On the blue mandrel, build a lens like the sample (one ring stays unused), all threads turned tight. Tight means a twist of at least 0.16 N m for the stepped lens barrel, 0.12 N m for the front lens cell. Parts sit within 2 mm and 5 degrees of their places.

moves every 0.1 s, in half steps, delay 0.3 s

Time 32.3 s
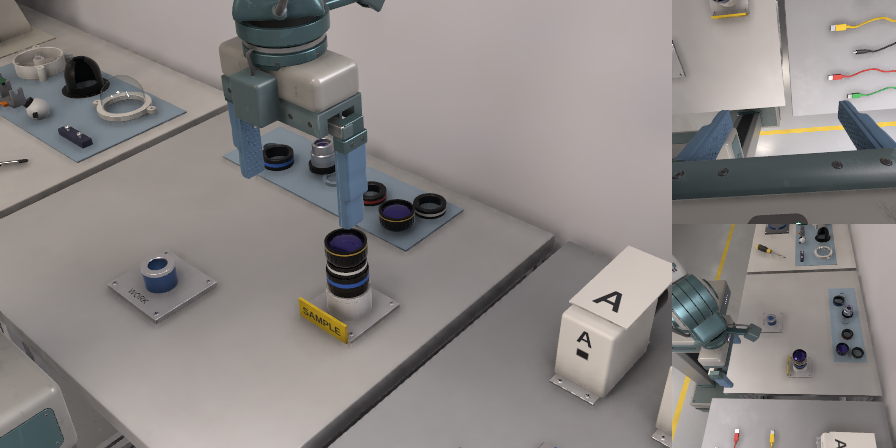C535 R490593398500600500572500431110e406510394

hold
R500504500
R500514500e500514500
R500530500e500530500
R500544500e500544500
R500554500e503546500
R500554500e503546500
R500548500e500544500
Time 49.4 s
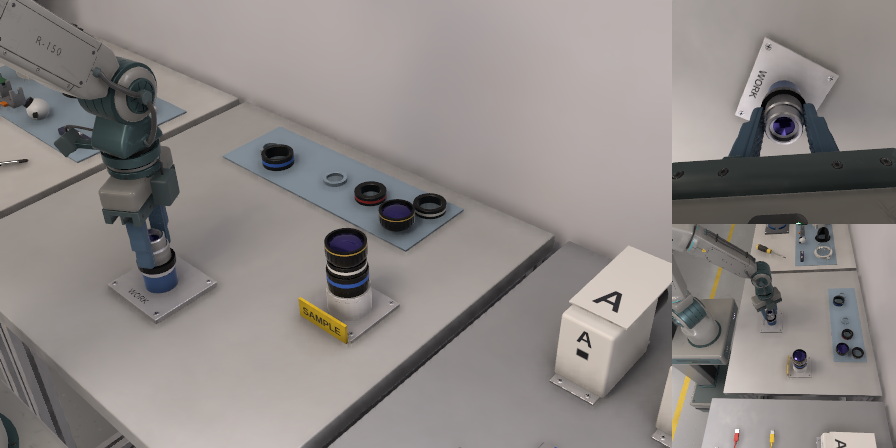C535 R435656462500600500531500595039e397541405

R500500500500620500504
R500500500500620500500
R500500500500620500500
R500500500498622501500
R500500500498622501500
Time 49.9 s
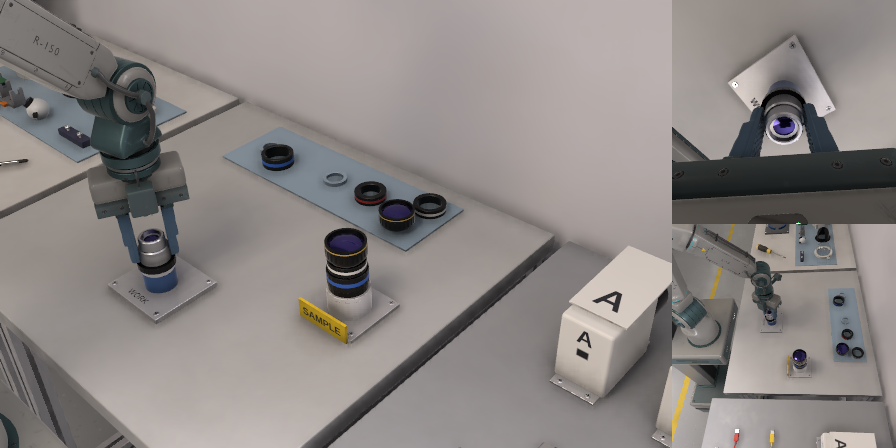C535 R435656462500600500598500521039e397541406

R500500500500620500500
R500500500500620500500
R500500500500620500500
R500500500500620500500
R500500500500620500500
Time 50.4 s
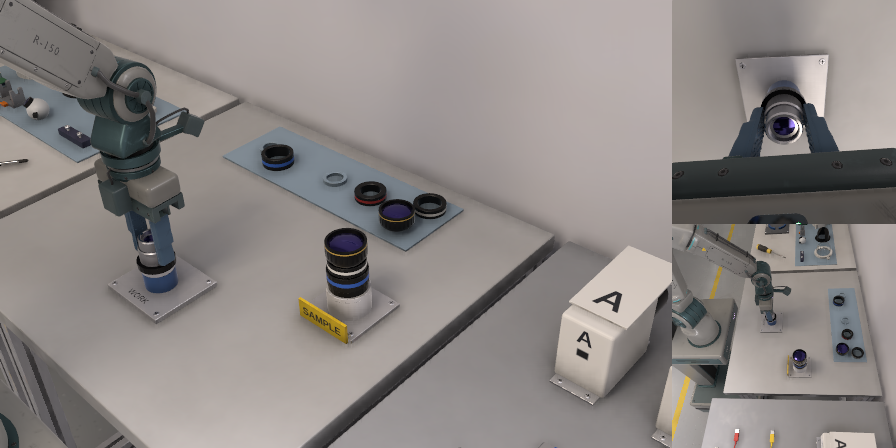C535 R435656462500600500575500433039e396541406

R500500500500622500500
R500500500500622500500
R500500500500620500500
R500500500500620500500
R500500500500620500500
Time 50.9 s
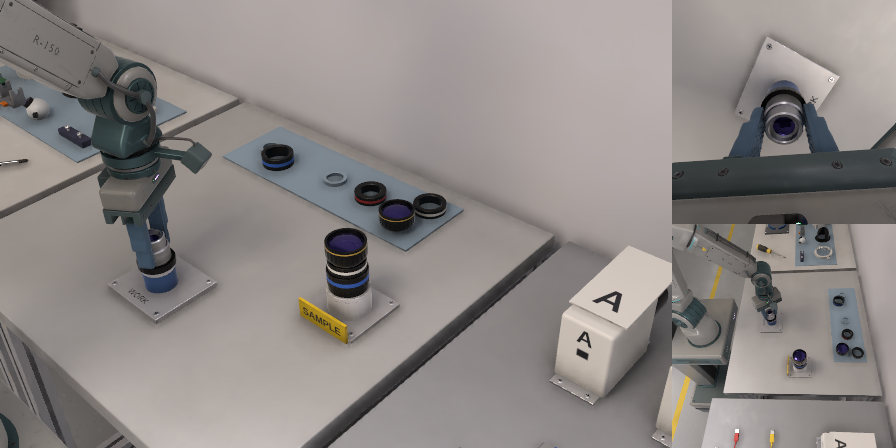C535 R435656462500600500469500405039e396541407

R500500500500622500500
R500500500500622500500
R500500500500620500500
R500502500500612500500
R500500500500574500500
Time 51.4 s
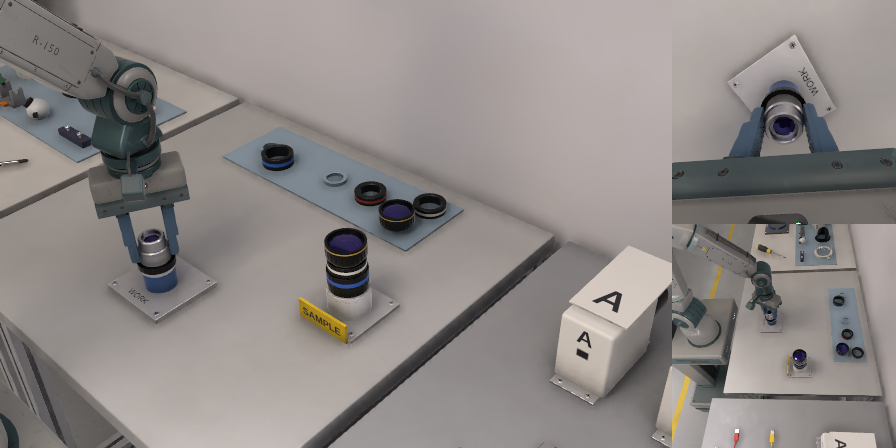C535 R435656462500600500405500469039e396541407

R500500500500532500500
hold
hold
R500500500500492500510
R500500500500478500509
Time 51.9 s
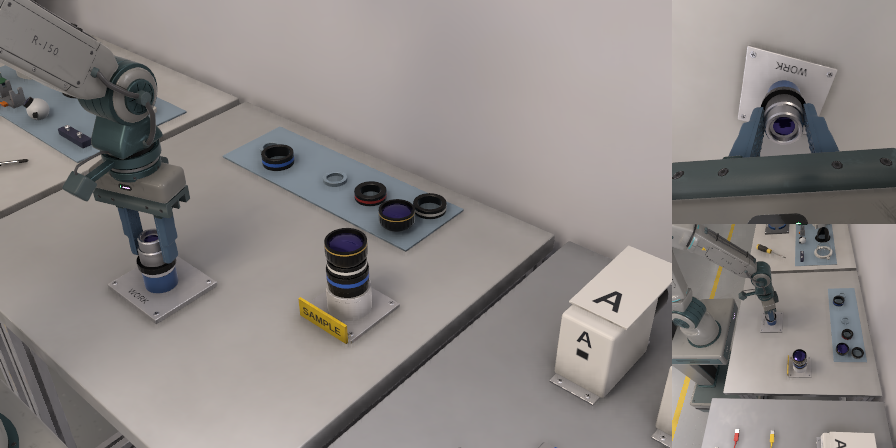C535 R435656462500600500409500542039e395541407

R500500500500442500500
R500500500500406500500
R500500500500386500500
R500502500500382500500
R502502499500380500500
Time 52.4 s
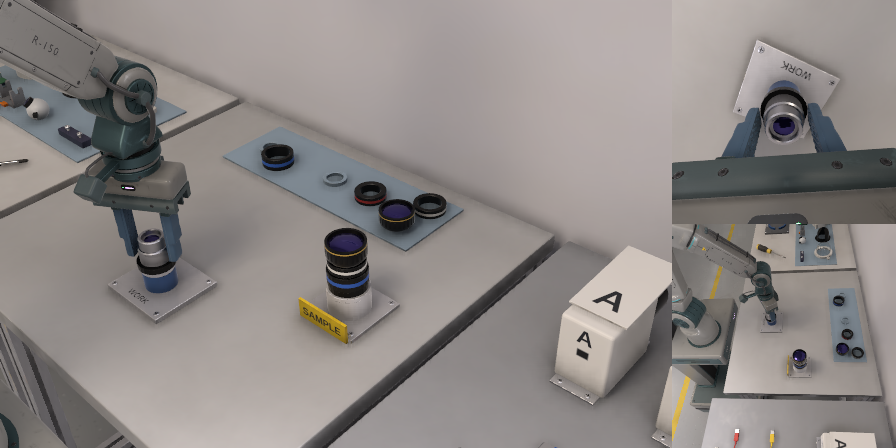C535 R435656462500600500403500525048e395541407

R502500499500380500500
R500500500500380500500
R500500500500382500500
R500500500500382500500
R500500500500382500500
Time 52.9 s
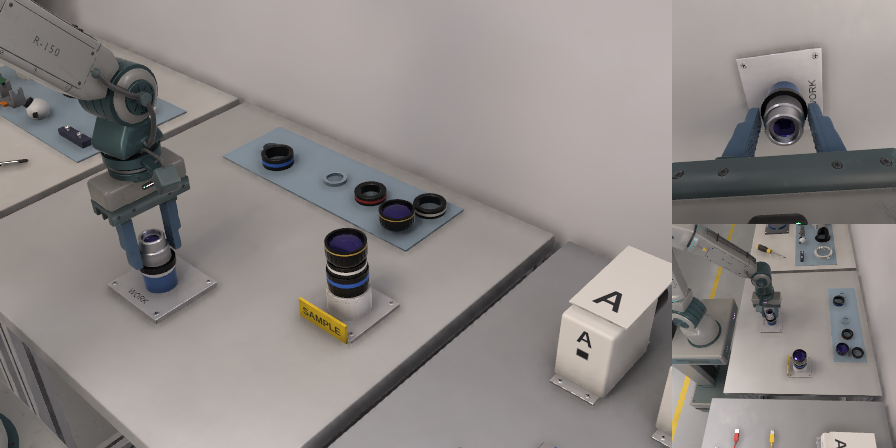C535 R435656462500600500435500424048e396541407

R500500500500380500500
R500500500498380501500
R500500500498380501500
R500500500500382500500
R499500498500382500500
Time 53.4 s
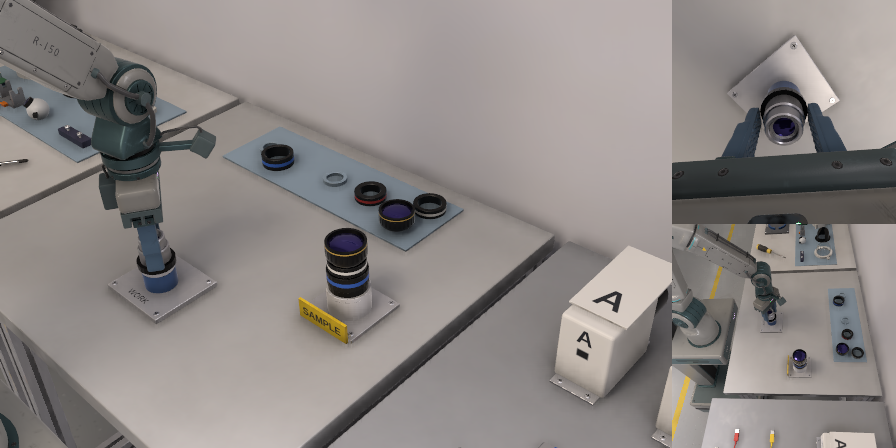C535 R435656462500600500532500405048e396541407

R499500498500382500500
R500500500500380500500
R503500500500380500500
R500500500500380500500
R500500500500382500500
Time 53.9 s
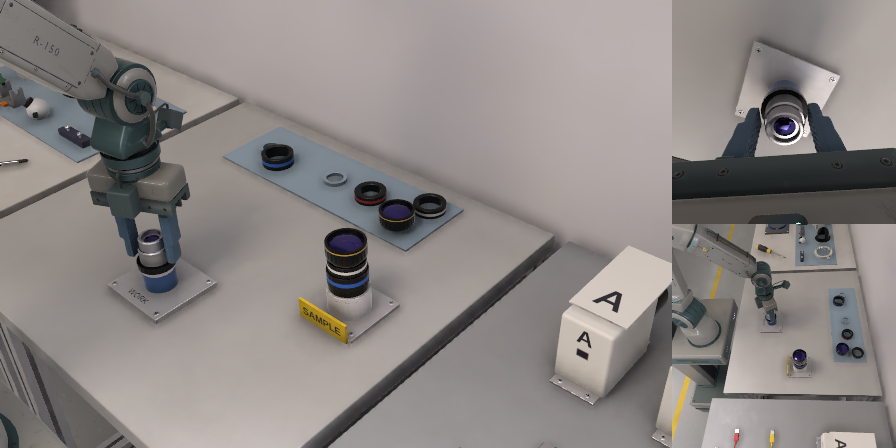C535 R435656462500600500598500479048e396541407

R500500500500382500500
R502500499500382500500
R500500500500380500500
R500500500500388500493
R500500500500430500500
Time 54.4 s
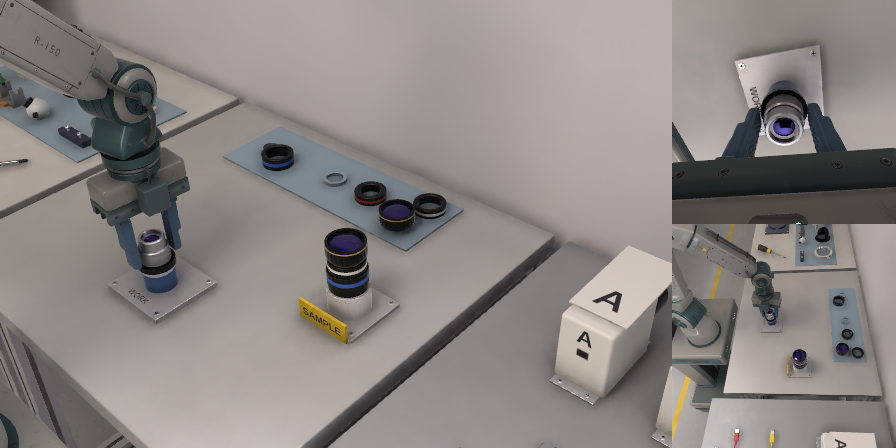C535 R435656462500600500568500573048e396541407

R500500500501482502493
R500500500501544502500
R500500500500590500493
R500500500500616500500
R500500500500620500500
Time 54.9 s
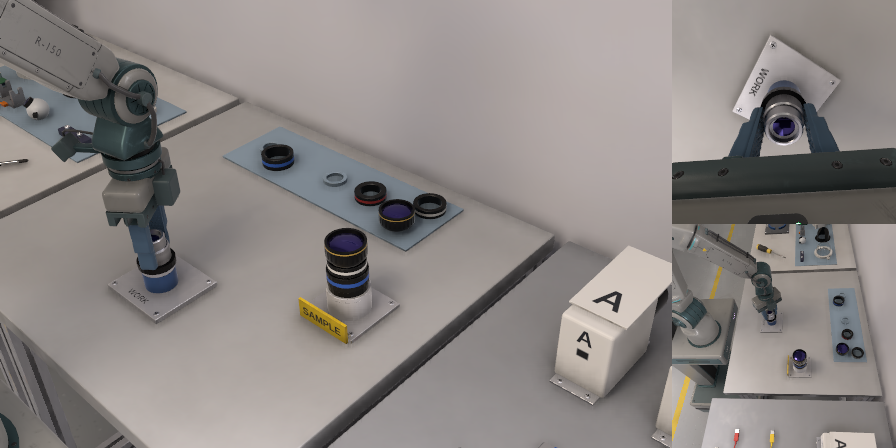C535 R435656462500600500517500599039e397541407

R500500500500620500500
R500500500500620500500
R500500500500622500500
R500500500500622500500
R500500500500620500500
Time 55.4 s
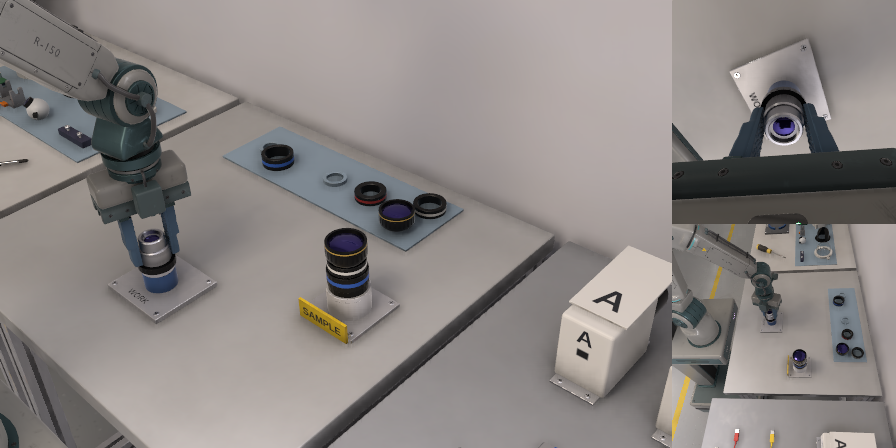C535 R435656462500600500591500540039e396541407

R500500500500620500500
R500500500500620500500
R500500500498622501500
R500500500498622501500
R500500500500620500500
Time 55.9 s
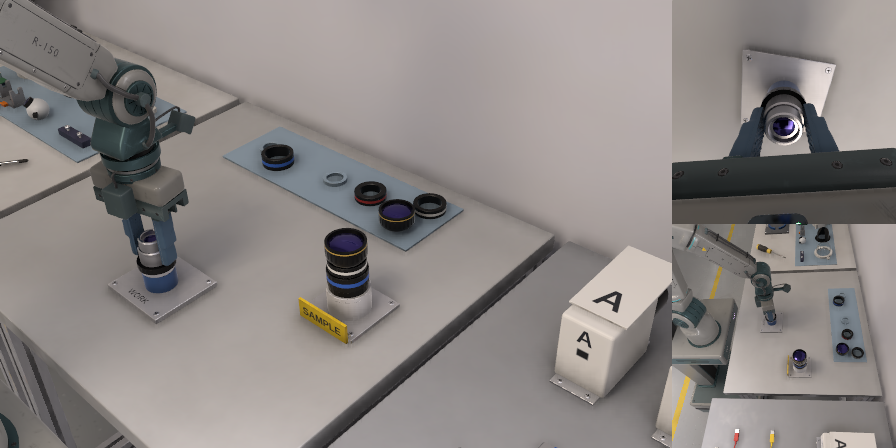C535 R435656462500600500586500450039e396541407

R500500500500620500500
R502500499500620500500
R502500499500622500500
R502500499500620500500
R502502499500620500500
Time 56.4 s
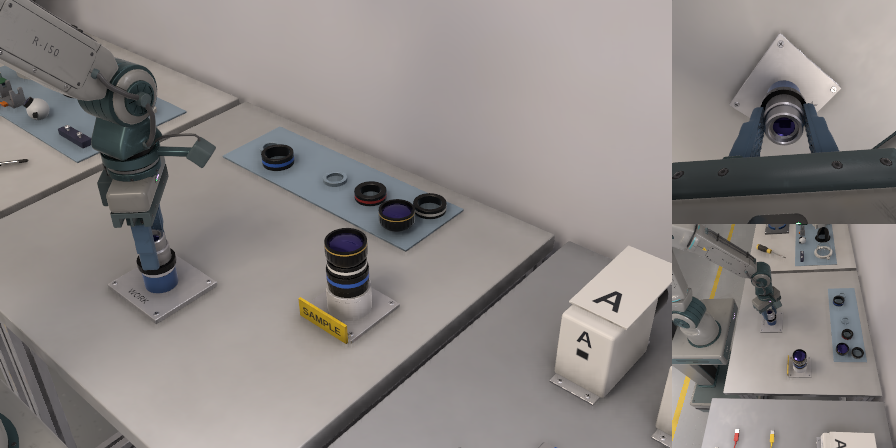C535 R435656462500600500489500401039e396541408

R502502499498620501500
R502502499498622501500
R502502499500622500500
R500502497500620500500
R499502498500612500500
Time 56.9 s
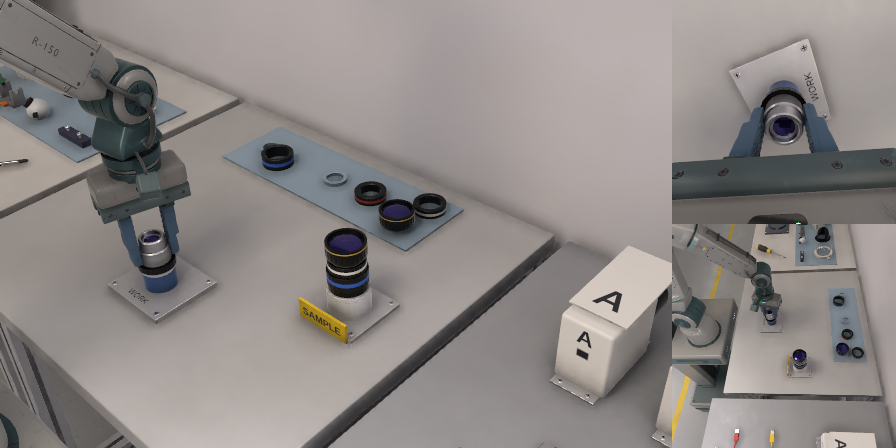C535 R435656462500600500413500450039e395541408

R499502498500574500500
R499502498500532500500
hold
hold
R499502498500490500510
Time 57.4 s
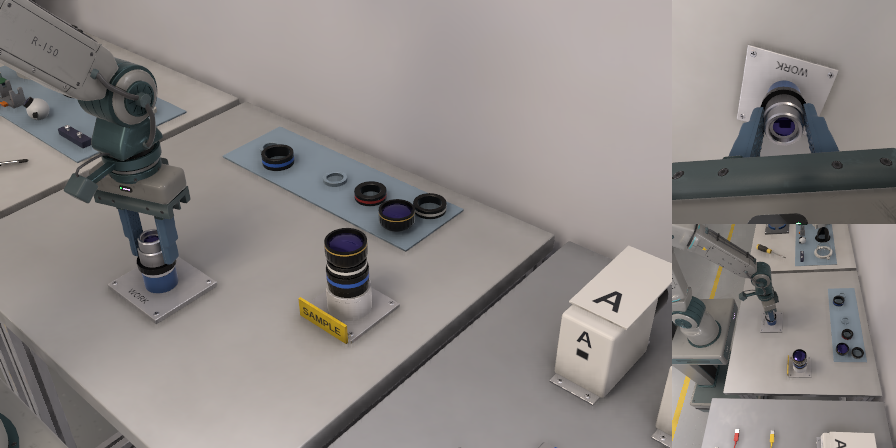C535 R435656462500600500409500542039e395541408

R499502498500476500509
R500500500500442500500
R500498500500406500500
R502498499500384500500
R502500499500380500500
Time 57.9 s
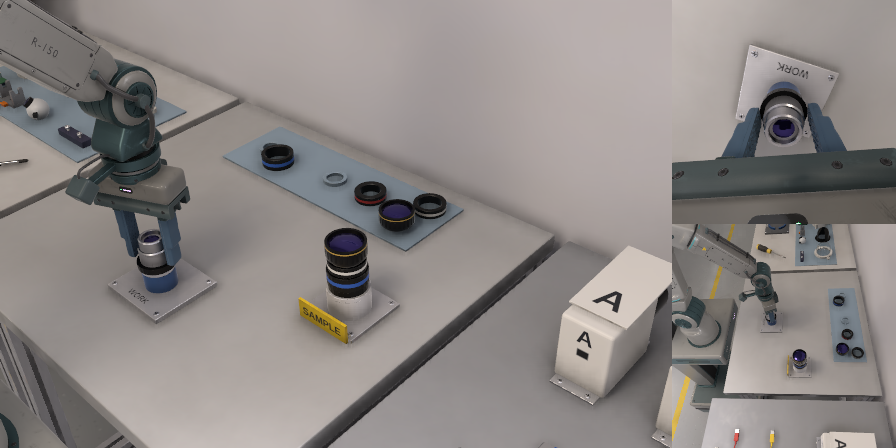C535 R435657462500600500406500533048e395541408

R500500500500382500500
R500500500498382501500
R500500500498380501500
R500500500500380500500
R500500500501380502500
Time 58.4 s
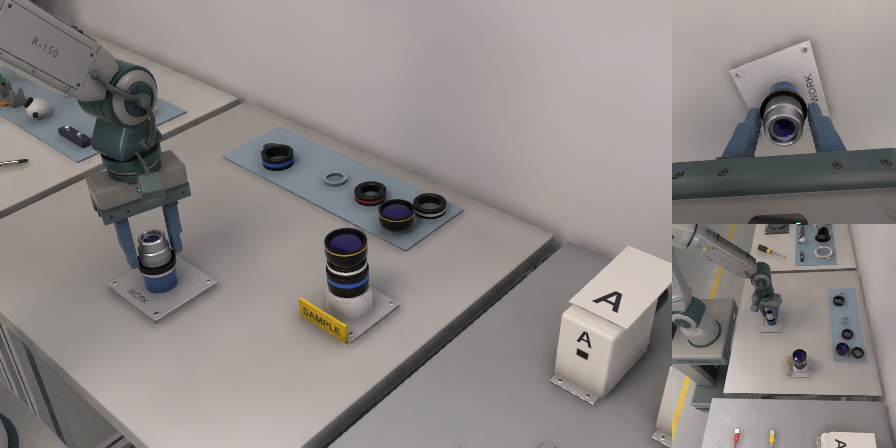C535 R435656462500600500420500440048e395541408

R500500500500382500500
R501500502500382500500
R500500500500380500500
R500498500500380500500
R500500500500380500500
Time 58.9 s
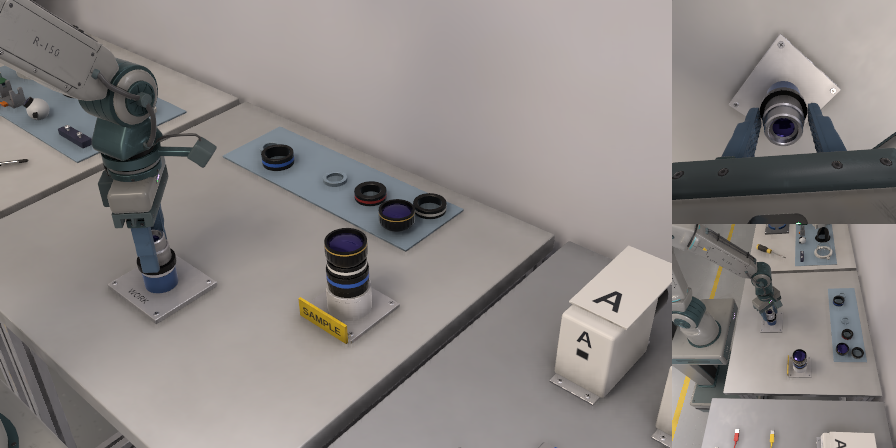C535 R435656462500600500511500401048e395541408

R500500500500382500500
R500500500500382500500
R500498500500380500500
R500498500500380500500
R500500500500382500500
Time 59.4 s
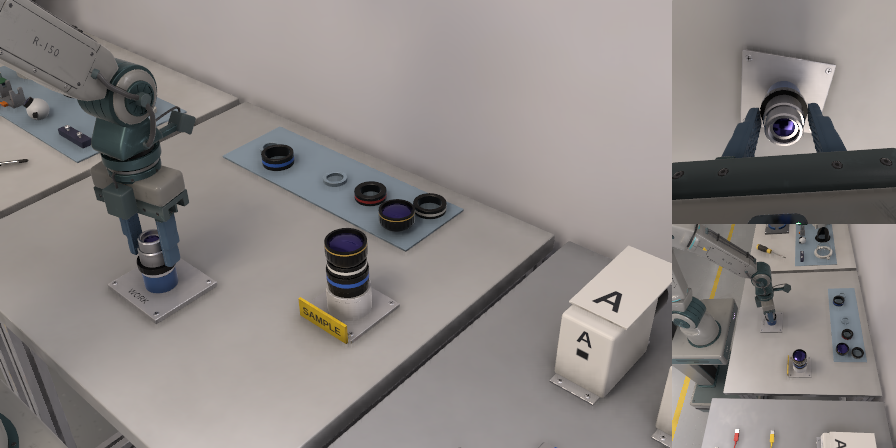C535 R435656462500600500591500459048e396541408

R500500500500382500500
R500500500500380500500
R500500500500388500493
R502500499500428500500
R500500500500480500493
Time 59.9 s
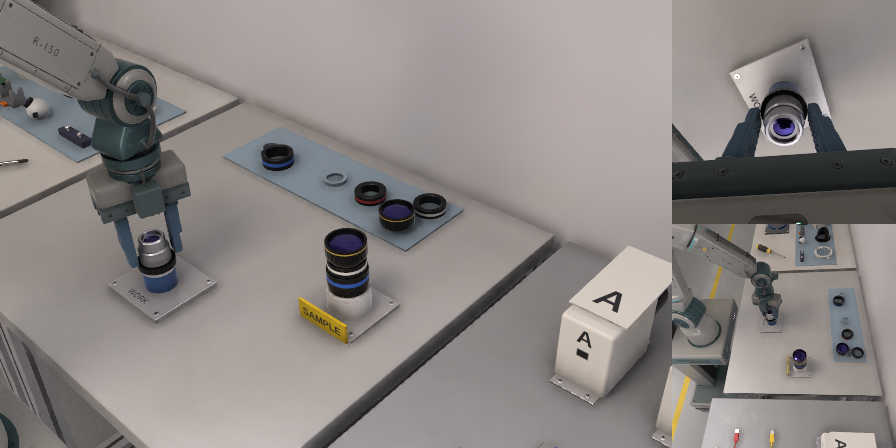C535 R435656462500600500582500558048e396541407

R500500500500542500500
R500500500500586500493
R500500500500610500500
R500500500500614500500
R500500500500614500500
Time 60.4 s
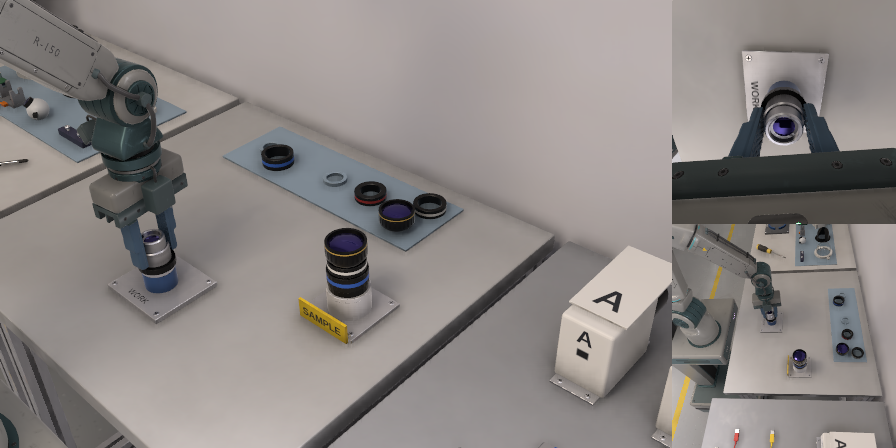C535 R435656462500600500560500580039e396541407

R500500500500614500500
R500500500499614498500
R500500500499614498500
R500500500500612500500
R500500500500612500500
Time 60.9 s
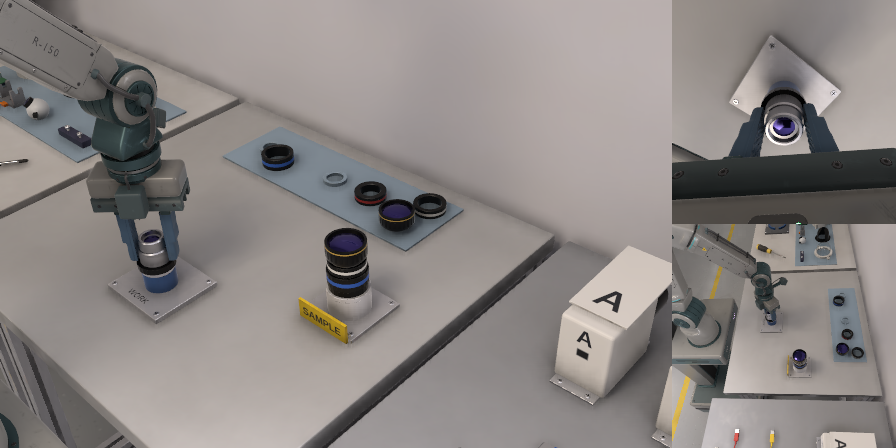C535 R435656462500600500599500486039e395541408

R500500500500614500500
R500500500500614500500
R500500500500614500500
R500500500500614500500
R500500500500614500500
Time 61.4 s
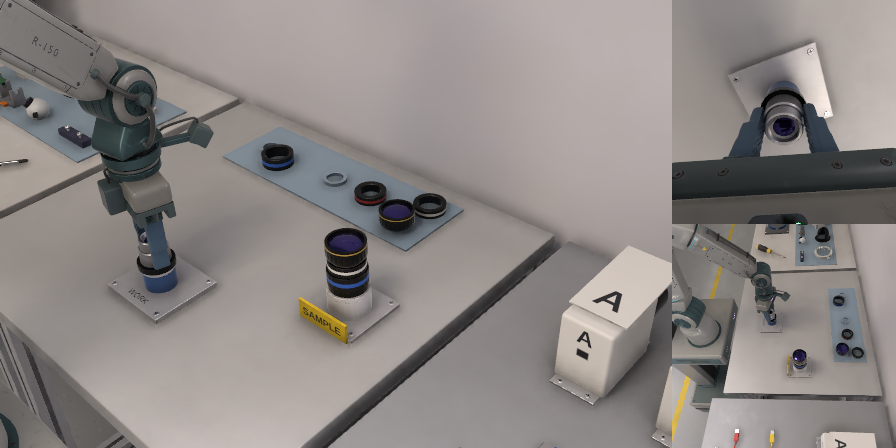C535 R435656462500600500543500410039e395541408

R502500499500614500500
R502500499498614501500
R502500499498612501500
R500500500500602500500
R500500500500586500504
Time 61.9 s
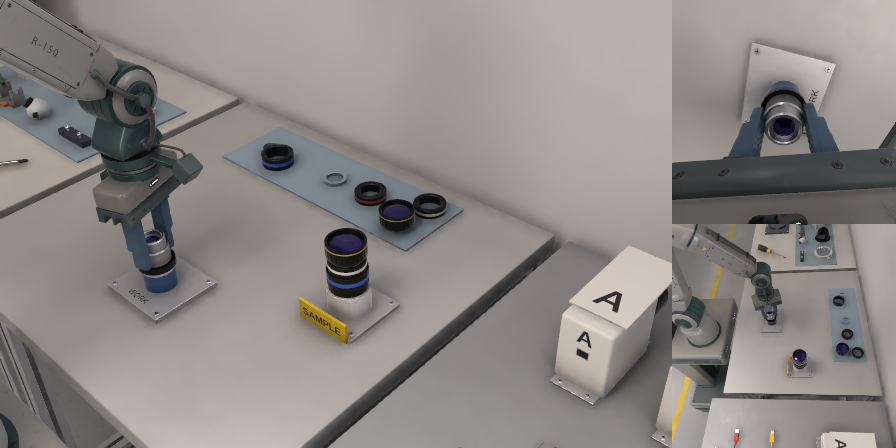C535 R435656462500600500449500414039e395541408

R500500500498556501500
hold
hold
hold
hold
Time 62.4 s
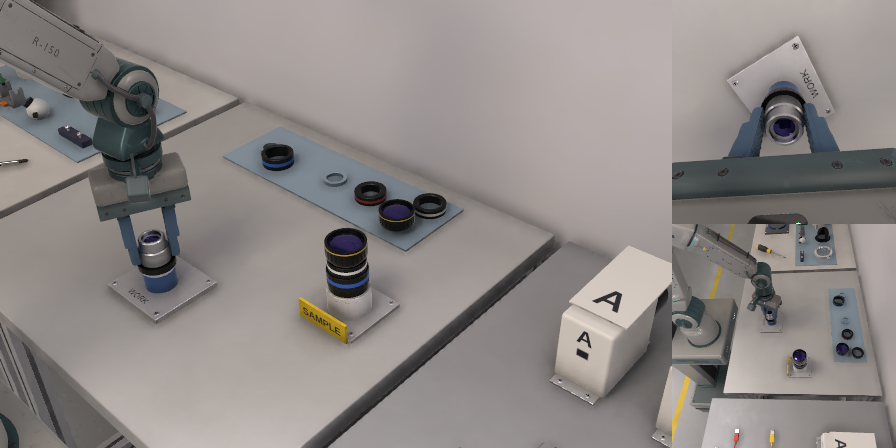C535 R435656462499600500407499464040e395541408

hold
R500500500500516500500
R500500500500528500500
R500500500500524500500
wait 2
R500500500500502500526
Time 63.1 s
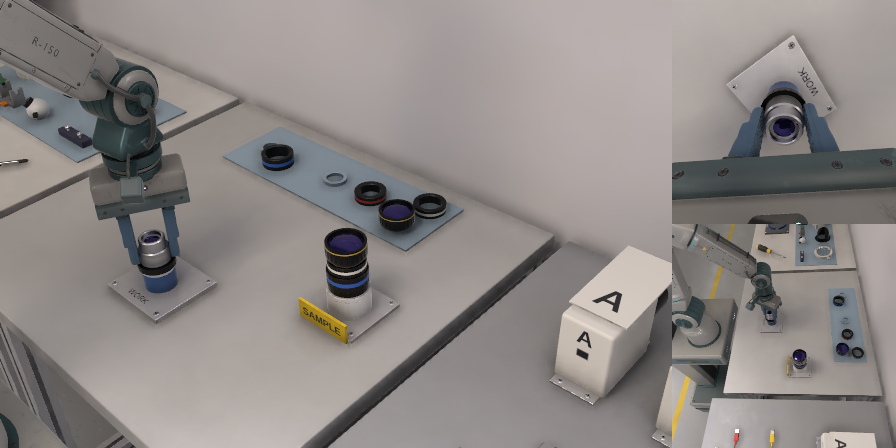C535 R435656462499600500404500474040e395541408

hold
hold
hold
R500496500500498500500
R500472500500484500500
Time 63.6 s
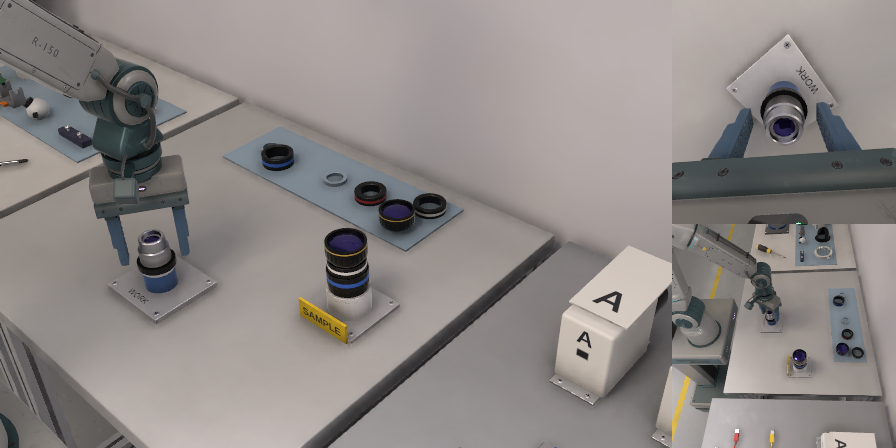C535 R435656462500600500402500478065e395541408

R502446506500468500500
R514440532500460500500
R530456563500458500500
R543480590498458501500
R546494600500458500500e571522565
R547504602500458500500
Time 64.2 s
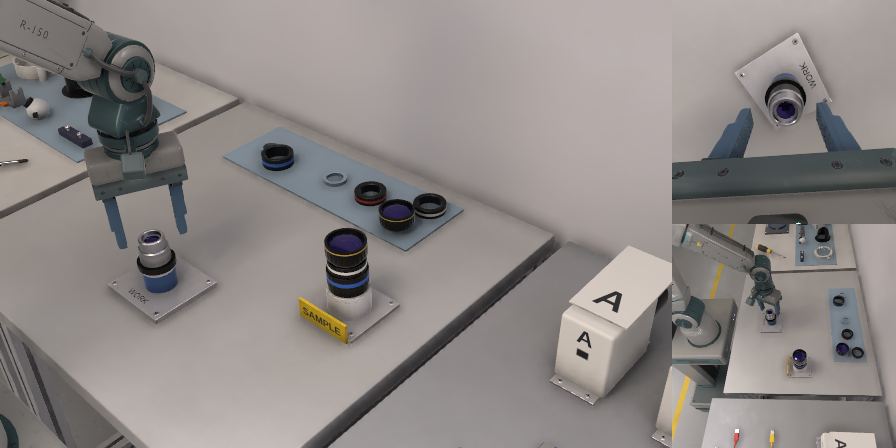C535 R436648464500600501408500462065e392541406

R549510603500458500500
R546514603500458500500
R547514604502458499500
R549514600502458499500
R547516602502458499500
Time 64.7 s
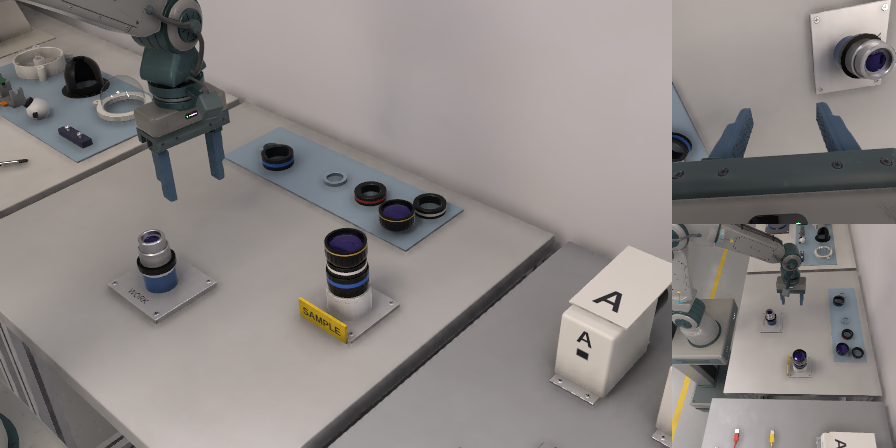C535 R447646488499600499428499431065e409546422

R546520603502458499500
R547522602502458499500
R548524599500458500500
R545526596500458500500
R535524581502458499500e539582558
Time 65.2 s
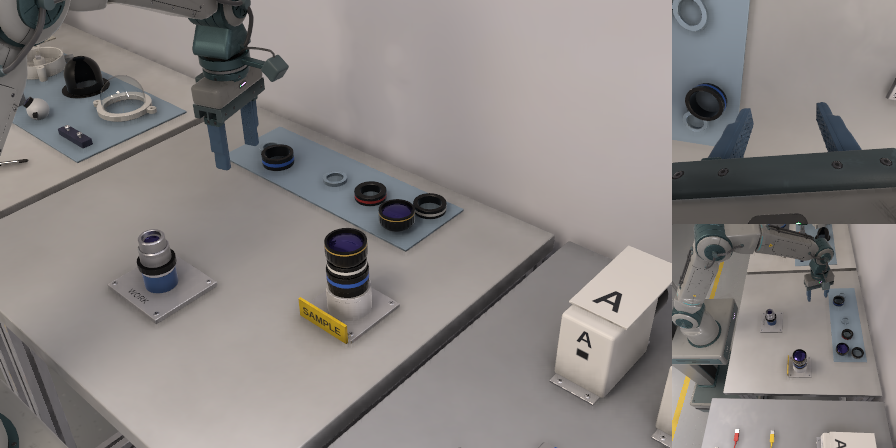C535 R459650514500600499458499409065e424560441

R527518559502460499500e528566542
R516508531502474499500
hold
hold
hold
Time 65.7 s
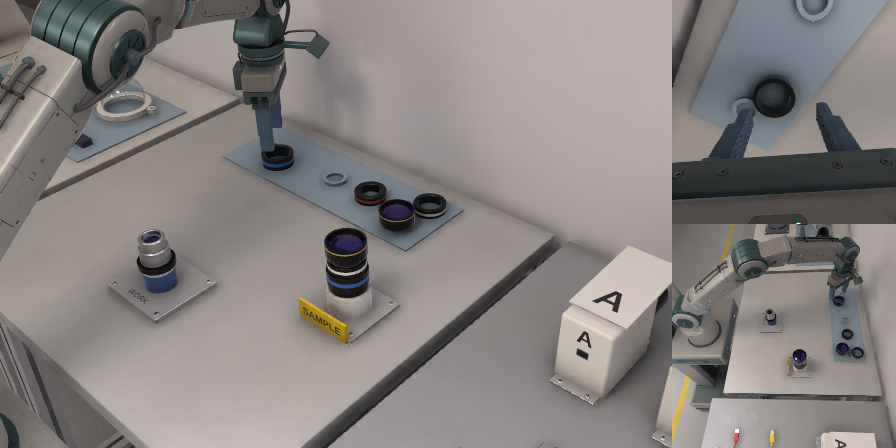C535 R468655536500600499493499400065e434580457

hold
R500516500
R498530501
R498544501
R500544500500500500495
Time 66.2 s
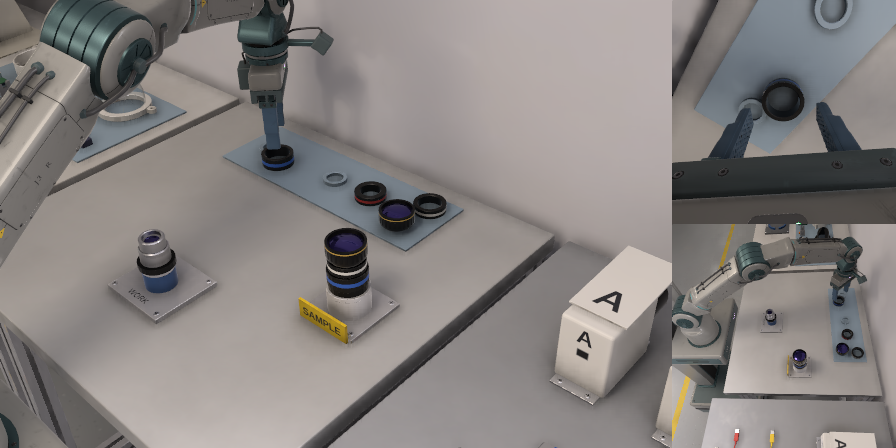C535 R469656537500600499498499400065e434582458

R500536500
R500524500
R500512500
hold
hold
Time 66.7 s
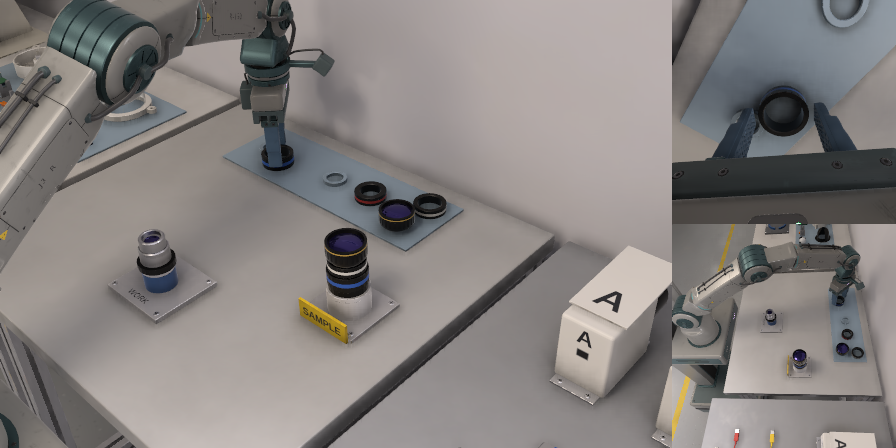C535 R469665538500600499498499400060e436585460

R500500500500500500495
hold
R500500500500500500495
hold
R500500500500500500495
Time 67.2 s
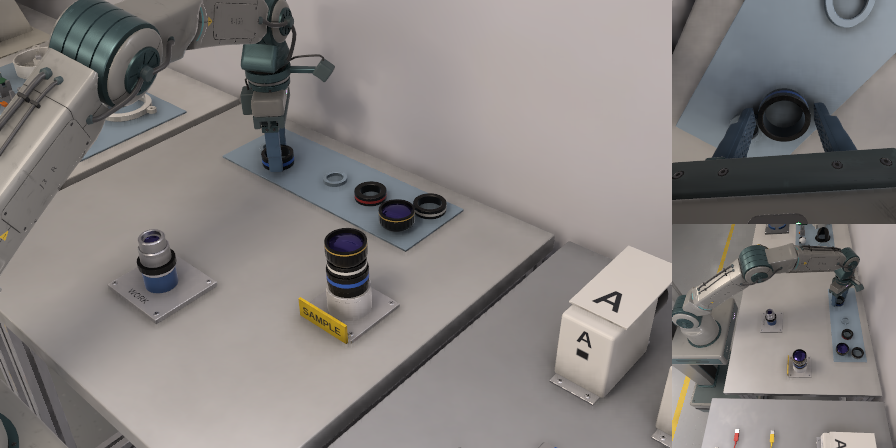C535 R469666538500600500498500400055e436585460

hold
hold
hold
R500472497500484500500
R498442491500466500500
R487416469501458502500
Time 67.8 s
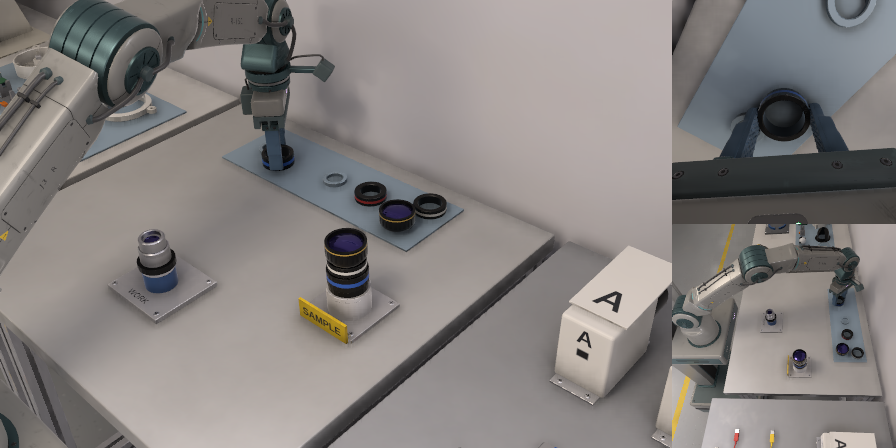C535 R469666538500600499498499400050e436585460

R475414445501458502500
R465424422500458500500
R459440409498458501500
R455458401498458501500e475422409
R453468396498458501500
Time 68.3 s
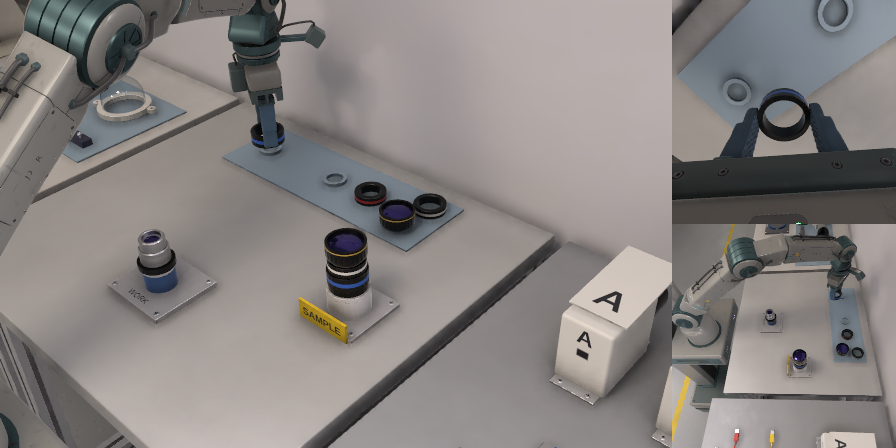C535 R466651530500600501527501404050e434576452

R452476394498458501500
R450482395498458501500
R452490394498458501500
R450494393498458501500
R450498393498458501500
